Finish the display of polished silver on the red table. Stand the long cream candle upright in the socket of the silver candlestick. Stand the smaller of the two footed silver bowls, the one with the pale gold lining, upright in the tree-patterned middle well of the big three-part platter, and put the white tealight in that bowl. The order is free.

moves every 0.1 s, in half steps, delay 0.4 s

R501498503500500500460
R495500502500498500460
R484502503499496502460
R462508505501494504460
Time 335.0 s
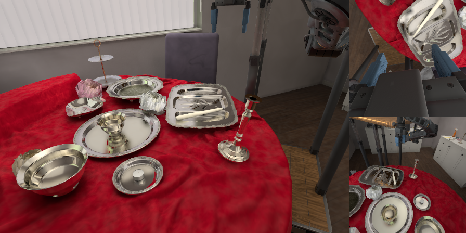C531 R549534442500600500409500542094e591507369

R438514507500490506460
R420520509499486508465
R407526511501484509500
R400532511501482509500
R400536511500482511500
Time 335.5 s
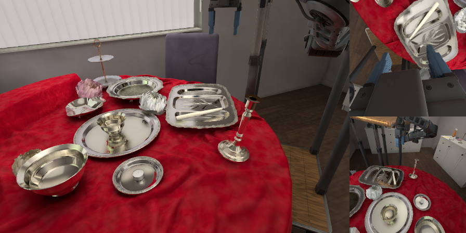C531 R540537442498600500407498537065e587508372

R402538511500482513500
R405542510500482513500
R406548508500480511500
R408552507500480511500
R412554508500482513500
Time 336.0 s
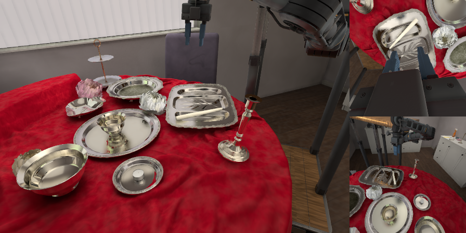C531 R516546444491600499403491523039e578511378

R414558509502482513500
R416560508502482511500
R421564507500482511500
R423570508500482513500e464548534
R425572507500482511500e466552535
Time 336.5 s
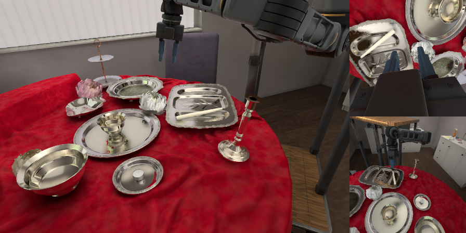C531 R488563447481598497402481503039e564519388

R428572506500482511500
R427572508500482511500
R431572507500482511500
R437568505500484511500
R445560504500486511500
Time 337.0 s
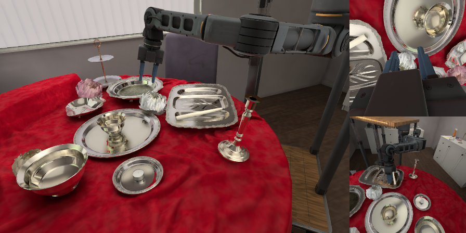C531 R467583448473596493405473486039e554531399

R454552503501486509500
R466546500500488506500
R475536497500492506500
R484524498501494504500
R492514497
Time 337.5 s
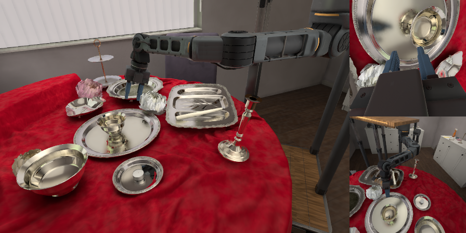C531 R450602449467594489410466472039e547543411

R500506500499498502500
R502500501
hold
hold
hold
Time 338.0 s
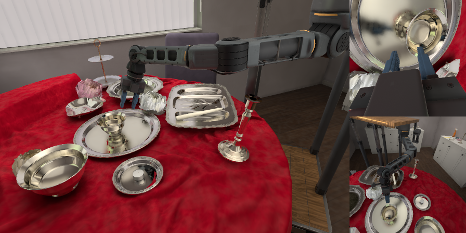C531 R446609449466593487413463468039e546547415

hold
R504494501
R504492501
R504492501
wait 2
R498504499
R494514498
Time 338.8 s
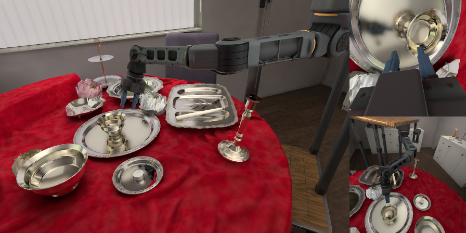C531 R446609449465593487413463468039e546547415

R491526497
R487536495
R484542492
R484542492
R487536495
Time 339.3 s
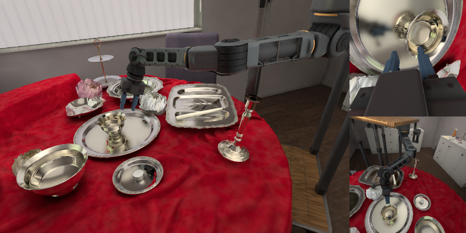C531 R444612448465593487413463468039e545549416

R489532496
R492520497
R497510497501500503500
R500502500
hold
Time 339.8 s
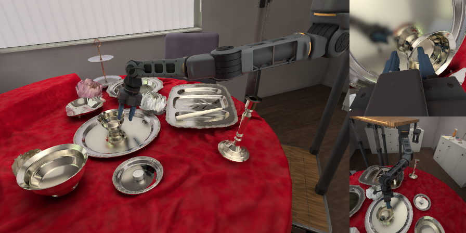C531 R440623447465593487413463468039e544555422

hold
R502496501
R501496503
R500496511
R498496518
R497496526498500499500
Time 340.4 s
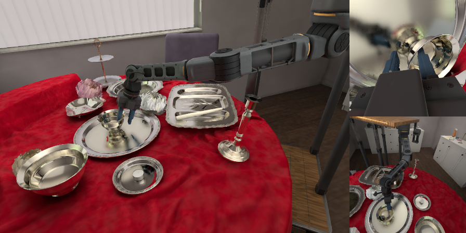C531 R439626446465593487413462468039e544557424

R495496530
R497496526
R498496516
hold
hold
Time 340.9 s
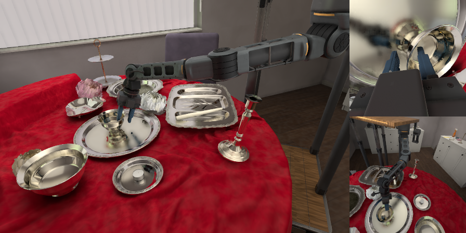C531 R438626451465593487413463468039e543557430

hold
R502496501500500500460
hold
hold
R502494501
hold
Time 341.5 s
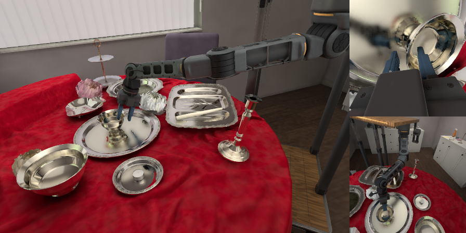C531 R437627453465593487413463468039e542557432

hold
hold
hold
hold
hold
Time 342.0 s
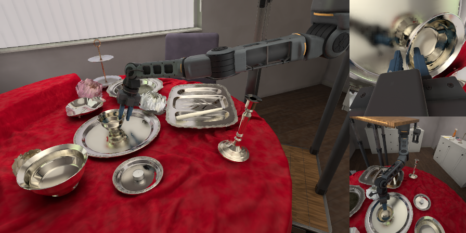C531 R437626453465593487413463468021e542557432

hold
R502494501
R502488501
R502478501
R504458501
R506436502
R513416505499502502500
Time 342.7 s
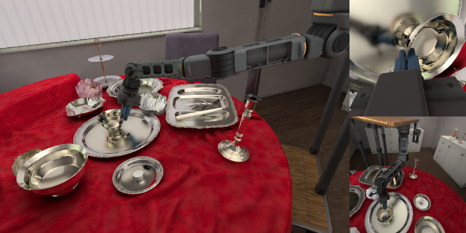C531 R437626453465593487413463468007e542557432

R529406513
R549412518500504500500
R568424525500506500500
R583440528500506500500
R595456532501508498500e523476438
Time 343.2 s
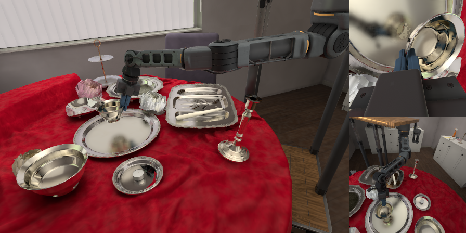C531 R440609455464593487413462469007e543547425

R598472536501508498500
R600482536500508500500
R600488536500508500500
R602494537501508498500
R602496537501508498500
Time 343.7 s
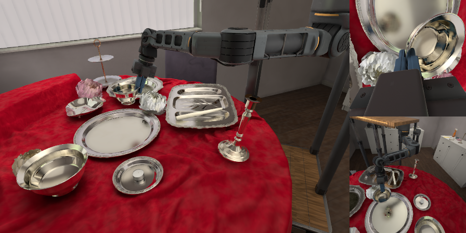C531 R463594462464593489411462474007e549538407

R602498537501508498500
R602498537500506500500
R601498539500506500500
R603498539500508500500
R602498537499508497500
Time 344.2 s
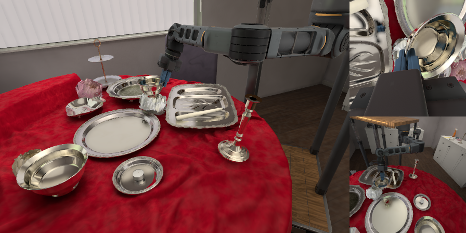C531 R490593472463593492409462481007e555534398

R602498537499508497500
R602498537500508500500e493502512
R600504536500508500500
R597516537500510500500
R586534533500510500500
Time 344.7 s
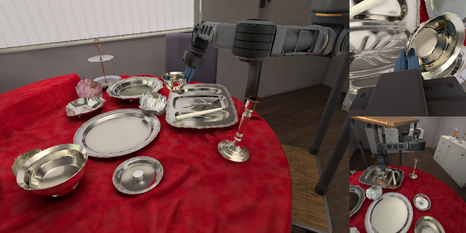C531 R514593481463593494408462487007e556532396

R566554524501508498500
R544564518501508498500
R524564511500508500500
R511556506
R504542501500504500500
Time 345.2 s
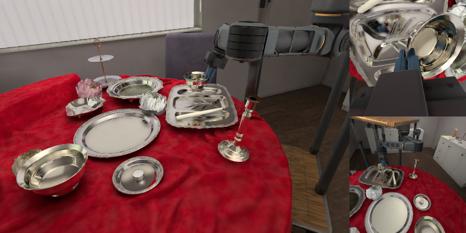C531 R540601490463593498407462495007e551536403

R502530501
R502518501
R502506501
hold
hold
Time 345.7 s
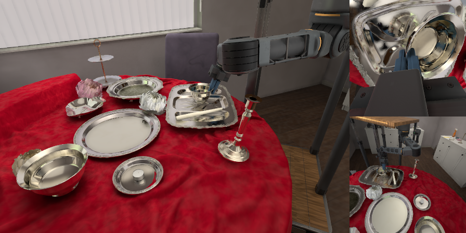C531 R543615491463593499407463500007e550544405

R501498503
R499500502
R499502502
R500504500
R500506500
R500506500
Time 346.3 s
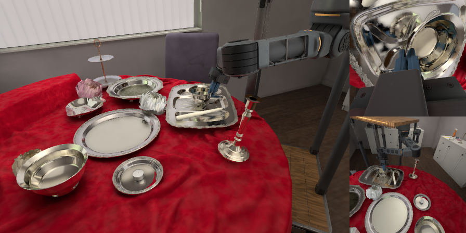C531 R544618491463593499407463500007e550546405

R499506502
R502496501
hold
hold
hold
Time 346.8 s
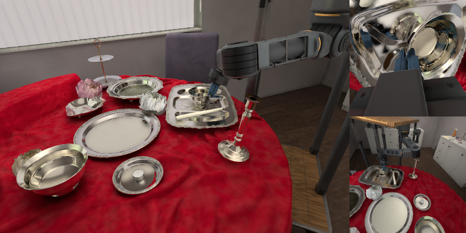C531 R543620491462593499407462500007e550548405

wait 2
R501496503499500502540
R501498503499500502540
R502498501500500500540
R502496501500500500540
R502496501500500500540
R502498501500500500540
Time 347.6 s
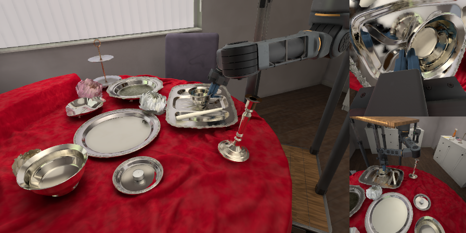C531 R543619491463593499407463500007e550548405

R502498501500500500533
hold
hold
hold
hold
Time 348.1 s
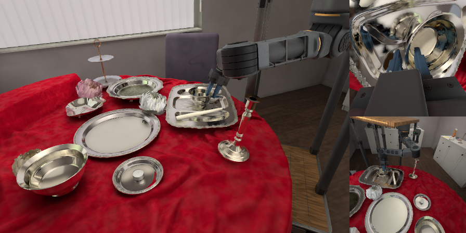C531 R543619491463593499407463500032e550548405

R504490501
R508480501
R517460500
R524438498
R510434478498506499500
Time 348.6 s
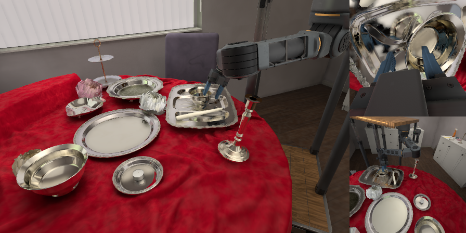C531 R543619491463593499407463500056e550547405

R481448446492512499500
R458468423490514498500
R445486416491516497500
R442496415489516496500
R440498414488516498500
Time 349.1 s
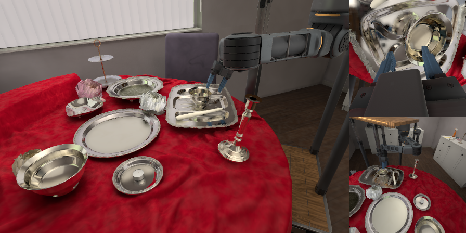C531 R545606487463593499407463503056e554537398

R440496414490516498500
R440496414490516498500
R440496414488516498500
R440496414488516498500
R440496414490516498500
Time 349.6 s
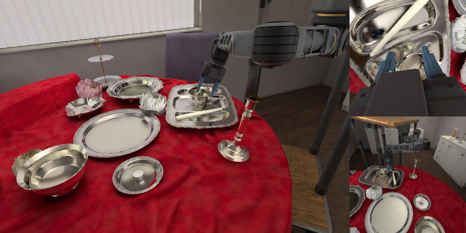C531 R529604464465594495408467521056e569531379

R440496414490516498500
R440496414487518500500
R440496414487518500500
R440494414488516498500
R440494414488516498500
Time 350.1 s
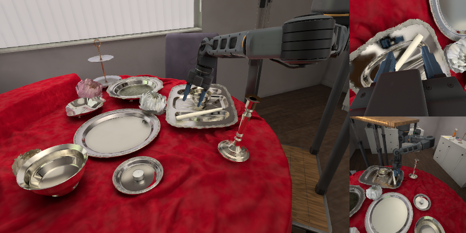C531 R514604442467594492411472536056e578529371

R439494416490516498500
R439496416490516498500
R440496414488516498500
R440496414487516500500
R439496416487516500500
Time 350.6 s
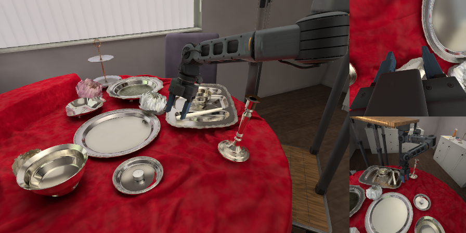C531 R497604417468594487418479553056e582528368

R439498416488516498500
R442506419488518498500
R448522426487518500500
R460538445487518500500
R474548467488516498500
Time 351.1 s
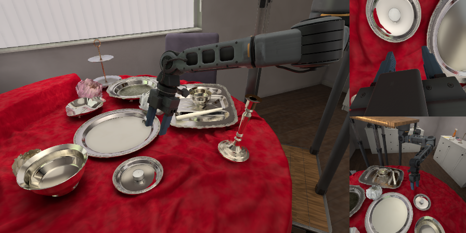C531 R480604393468593483427487567056e580530369

R487550483492512499500
R495542496494508500500
R500530500496504501500
R502518501498504499500
R502508501498502499500
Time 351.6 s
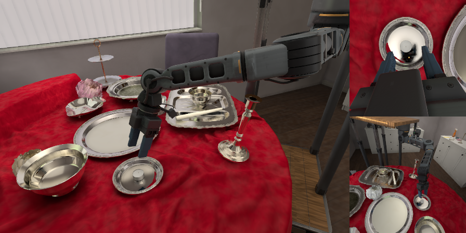C531 R467614375467592478439497580056e573541374

hold
hold
R502498501
R499506496
R498516493
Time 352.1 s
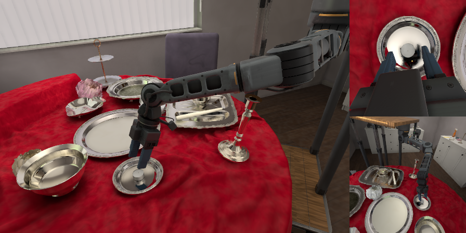C531 R466621375467591477443500582056e572543374

R498530495
R499538497
R501532498
R502516501
R502506501
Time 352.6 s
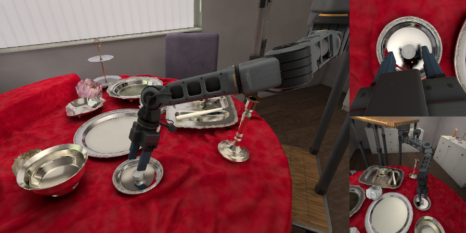C531 R466624374467591477442500582056e571546375

hold
hold
hold
R503504503
R503512503
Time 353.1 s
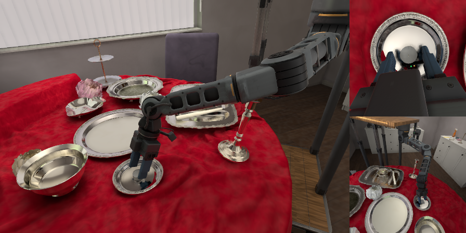C531 R466631373467591477442500582056e571550376

R503512503
R502508501500498500500
hold
R501498503
hold
hold
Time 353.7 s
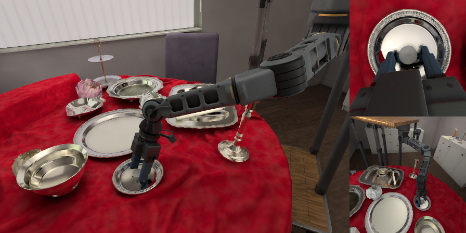C531 R466633373467591477442500582056e571551376

R502496501500500500478
hold
hold
hold
hold
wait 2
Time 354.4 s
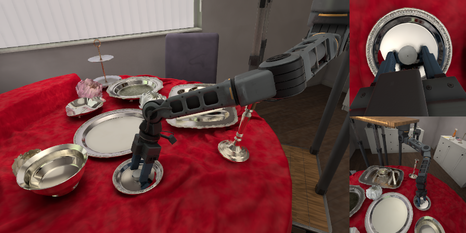C531 R466634374467591476442500581056e570552376

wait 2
R502494501
R502492501
R502484501
R502472501
R503448503
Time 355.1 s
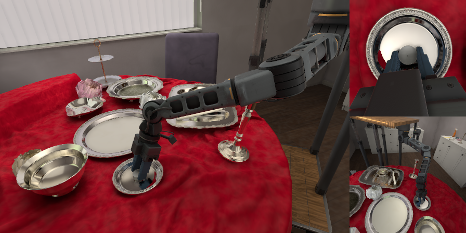C531 R466634374467591476442500581037e570552376

R507426509500502500500
R516414527
R526416546500504500500
R537428567500506500500
R546448578500506500500
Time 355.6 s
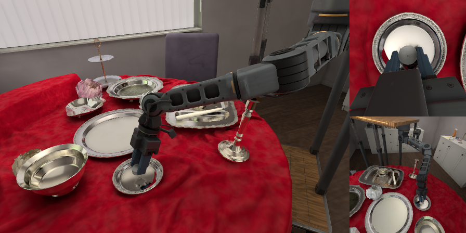C531 R467624374467591477442500582037e572545374

R550466586501506498500
R552480591501508498500
R552490596500508500500
R553496594500508500500e502490501
R552496596503508499500
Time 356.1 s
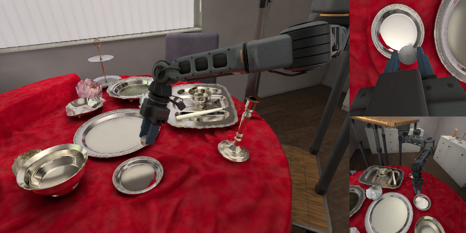C531 R477607392465591478446500584037e577530371

R553498594503508499500
R553498594500508500500
R552498596500508500500
R553498594501508498500
R553498594501508498500
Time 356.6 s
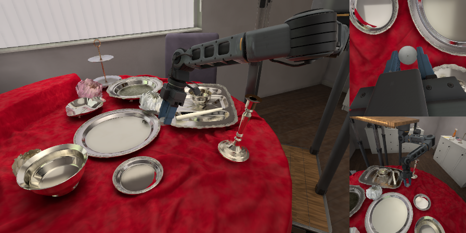C531 R491606418464591481453499588037e577526372

R553498594500508500500
R551498593500508500500
R551496593501508498500
R553496594501508498500
R553498594500508500500
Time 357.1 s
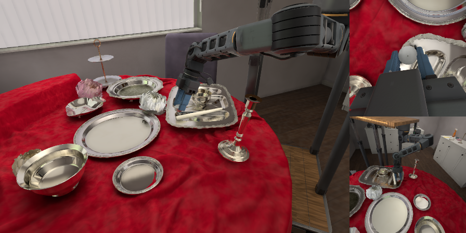C531 R505606444462591484460499592037e571524379

R552498591500508500500
R550498586500508500500
R547498581500506500500
R540498572500506500500
R535498562501506498500
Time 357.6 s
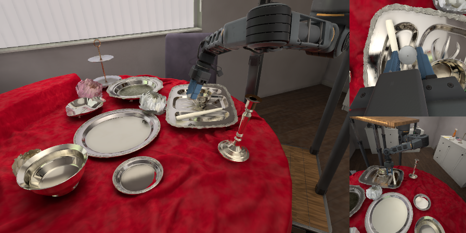C531 R518606467461591487466499594037e562524390

R529500549501504498500
R522502538500504500500
R513502522
R509502512
R504502506
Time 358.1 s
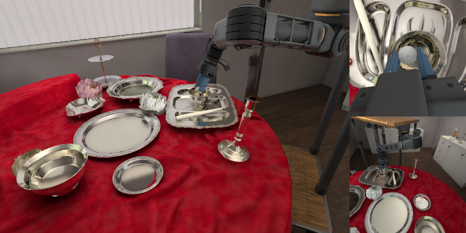C531 R529606487461591489472499596037e552525406

hold
hold
hold
hold
hold
